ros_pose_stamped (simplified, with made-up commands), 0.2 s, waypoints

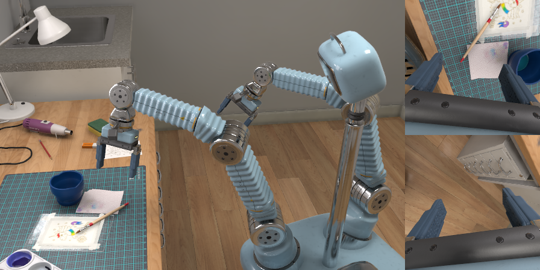R 414 158 124, 35 37 -86, 71 48 51, 94. L 222 623 157, -11 23 -97, 65 76 10, 94. Camera -893 825 902, 80 -34 -50, -39 -92 0
right_pose: {position: {x: 0.4138, y: 0.1577, z: 0.1243}, orientation: {x: 0.439, y: 0.858, z: 0.256, w: 0.075}}
right_gripper: {position: 0.0940}
left_pose: {position: {x: 0.2224, y: 0.6235, z: 0.1571}, orientation: {x: -0.338, y: -0.933, z: -0.088, w: 0.092}}
left_gripper: {position: 0.0940}

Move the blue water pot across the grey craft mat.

right_pose: {position: {x: 0.4068, y: 0.2185, z: 0.1133}, orientation: {x: 0.503, y: 0.803, z: 0.318, w: 0.046}}
left_pose: {position: {x: 0.2343, y: 0.6479, z: 0.1518}, orientation: {x: -0.397, y: -0.905, z: -0.107, w: 0.108}}
left_gripper: {position: 0.0820}
